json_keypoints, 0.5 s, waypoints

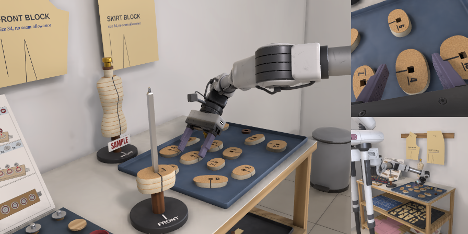R 834 200 794, -10 70 -71, 99 14 -1, 72. Base. Camera 69 839 1213, 76 -58 -30, -62 -78 -5
{"arm": {"points": [845.8, 116.2, 879.1, 788.0, 193.4, 794.2, 879.3, 206.1, 793.6]}, "base": [0.0, 0.0, 0.000]}

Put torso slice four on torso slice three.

{"arm": {"points": [845.8, 117.0, 865.9, 800.5, 196.2, 780.9, 867.8, 205.1, 780.5]}}
